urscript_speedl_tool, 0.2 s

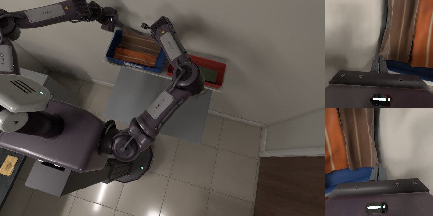R -15 837 665, -8 86 51, 24 -48 84, 2. L -237 830 735, 42 83 36, -24 48 -84, 2. Base. Camera 2041, 0 96 28, 100 0 0

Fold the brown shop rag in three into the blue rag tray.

speedl(in_tool([-0.003, -0.010, 0.021, -0.07, 0.00, -0.02]), a=5) # right
rq_move(248) # right
speedl(in_tool([-0.010, 0.014, 0.022, 0.05, 0.00, 0.02]), a=5) # left
rq_move(248) # left
set_base([0.000, 0.000, 0.00])
